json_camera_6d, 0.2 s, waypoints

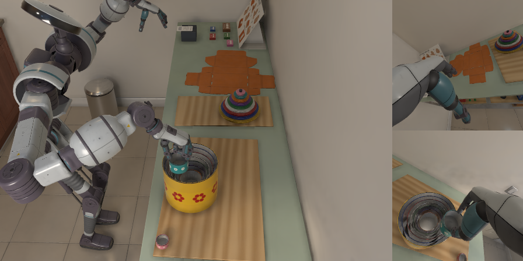R -70 98 1492, 3 73 68, 99 7 -11, 29, tips 21 25 153, 22 94 154, 9 55 80. L -248 -595 2203, 2 75 66, -95 23 -23, 119, tips 21 14 152, 30 -130 154, 6 -130 154. Base. Camera 1373, -2 -75 -66
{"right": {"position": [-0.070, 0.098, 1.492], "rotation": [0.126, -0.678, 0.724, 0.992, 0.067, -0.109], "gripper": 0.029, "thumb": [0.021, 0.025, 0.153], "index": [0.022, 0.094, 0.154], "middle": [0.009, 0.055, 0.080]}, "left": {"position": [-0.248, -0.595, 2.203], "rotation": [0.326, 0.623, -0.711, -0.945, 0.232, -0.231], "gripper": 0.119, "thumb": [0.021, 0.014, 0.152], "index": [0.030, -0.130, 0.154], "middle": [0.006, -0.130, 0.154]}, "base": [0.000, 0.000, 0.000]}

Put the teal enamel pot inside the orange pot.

{"right": {"position": [-0.049, 0.078, 1.521], "rotation": [0.063, -0.687, 0.724, 0.998, 0.023, -0.065], "gripper": 0.013, "thumb": [0.023, 0.046, 0.148], "index": [0.024, 0.076, 0.151], "middle": [0.009, 0.055, 0.080]}, "left": {"position": [-0.248, -0.595, 2.204], "rotation": [0.326, 0.622, -0.712, -0.945, 0.232, -0.230], "gripper": 0.119, "thumb": [0.021, 0.014, 0.152], "index": [0.030, -0.130, 0.154], "middle": [0.006, -0.130, 0.154]}, "base": [0.000, 0.000, 0.000]}
